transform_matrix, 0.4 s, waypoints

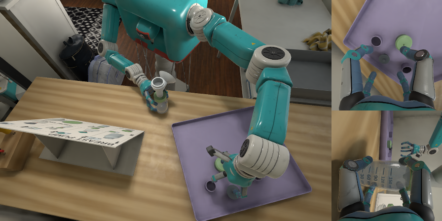R 359 280 53, 19 97 -15, 73 -3 69, 75, tips 0 -48 123, 43 0 123, 0 41 122, -46 0 122. L 465 663 123, 5 4 -100, -61 -79 -7, 78, tips 0 46 123, 46 0 123, 0 -46 123, -45 0 123. Base. Camera 629 558 663, -36 -33 -87, -63 77 -3
right matrix: -0.660 0.727 0.189 0.359 0.242 -0.034 0.970 0.280 0.712 0.686 -0.154 0.053; gripper: 0.075; thumb: 0.000 -0.048 0.123; index: 0.043 0.000 0.123; middle: 0.000 0.041 0.122; ring: -0.046 0.000 0.122
left matrix: 0.788 -0.613 0.052 0.465 -0.615 -0.787 0.044 0.663 0.014 -0.066 -0.998 0.123; gripper: 0.078; thumb: 0.000 0.046 0.123; index: 0.046 0.000 0.123; middle: 0.000 -0.046 0.123; ring: -0.045 0.000 0.123
base: 0.000 0.000 0.000

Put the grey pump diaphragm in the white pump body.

right matrix: -0.660 0.728 0.189 0.359 0.240 -0.035 0.970 0.280 0.712 0.685 -0.151 0.052; gripper: 0.061; thumb: 0.000 -0.015 0.115; index: -0.008 0.008 0.096; middle: 0.004 -0.008 0.097; ring: 0.002 0.009 0.102
left matrix: 0.891 -0.450 0.056 0.482 -0.453 -0.889 0.059 0.723 0.023 -0.079 -0.997 0.094; thumb: 0.000 0.045 0.123
